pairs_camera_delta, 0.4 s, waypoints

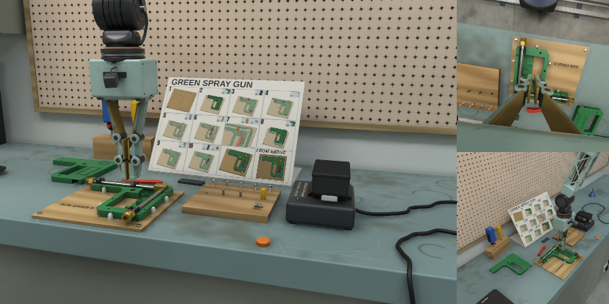R -217 39 923, 1 97 24, -97 -6 25, 4. Camera 349, 1 -97 -24

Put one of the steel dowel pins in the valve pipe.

position x=-40 y=+23 z=-8 rotation rx=-0.2 ry=-0.5 rz=+0.7 grip=-4
